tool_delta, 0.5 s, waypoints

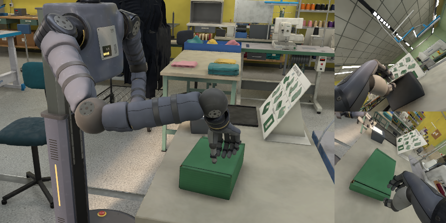R 157 446 865, 0 100 0, 50 0 87, 30, tips 15 25 124, 21 69 126, 4 69 125, -13 70 122, -27 72 109. L 93 513 1410, 93 38 0, -38 93 0, 8, tips 15 -34 124, 21 -58 126, 4 -57 125, -12 -58 121, -28 -59 110. Base. Camera 591, 1 34 94, 100 -2 0

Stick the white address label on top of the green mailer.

R500500500500500500501t500500500i500500500m500500500r500500500l500500500 L500497496500500500492t500496500i500506500m500506500r500508500l500507500
